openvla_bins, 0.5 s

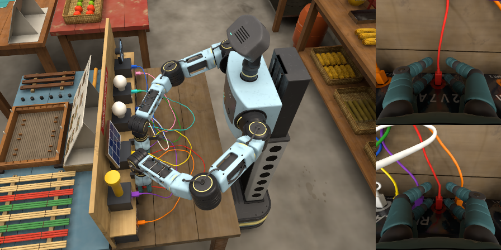R -201 134 1395, 0 62 79, 17 78 -61, 25, tips 19 -20 131, 19 21 131, -19 20 131, -19 -19 131. L -182 265 1295, 0 62 79, 14 78 -61, 23, tips 19 21 131, 19 -18 131, -19 -20 131, -19 20 131. Base. Camera 1229, 0 -62 -79

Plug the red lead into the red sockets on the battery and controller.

146 82 72 128 128 128 50 128 128 128 128 126 128 128 127 128 128 129 128 145 82 72 128 128 128 49 128 128 128 128 128 128 128 129 128 128 127 128 127 128 128
